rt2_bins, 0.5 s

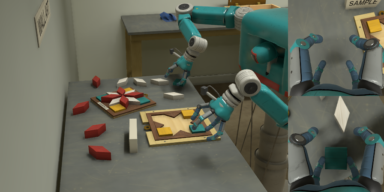R 401 -311 56, 37 -34 -86, -93 -9 -36, 86, tips 0 -55 123, 54 0 123, 0 45 122, -45 0 123. L 596 311 136, 58 -27 -77, 20 -87 46, 75, tips 0 45 123, 44 0 123, 0 -44 123, -44 0 123. Base. Camera 1152 1270 759, -31 -85 -42, -94 35 -2

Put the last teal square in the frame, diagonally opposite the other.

0 184 195 145 128 129 162 112 128 128 128 128 128 128 128 128 128 128 128 128 128 128 128 128 128 128 101 128 128 128 128 128 128 128 128 128 128 128 128 128 128 128
